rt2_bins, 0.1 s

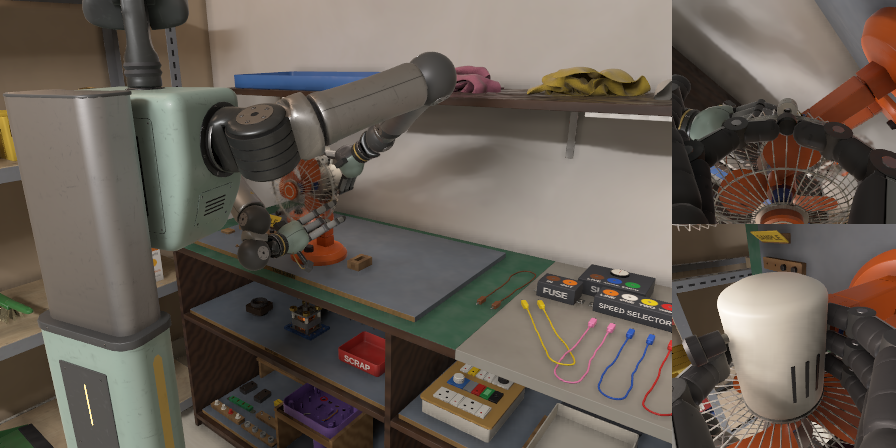R 630 -73 1021, 18 79 -59, -11 -58 -81, 67, tips 0 -47 144, 23 36 146, 0 37 146, -23 38 146. L 485 -125 926, 97 -25 0, 19 70 -69, 9, tips 0 16 129, 23 -78 145, 0 -11 130, -23 -87 141. Base. Camera -673 -732 1369, 85 41 -31, 43 -90 -2

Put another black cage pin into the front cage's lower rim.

0 128 128 128 128 128 128 151 128 128 128 128 128 128 128 128 128 128 128 128 128 129 129 126 127 128 255 128 128 128 128 128 128 128 128 128 128 128 128 128 128 128
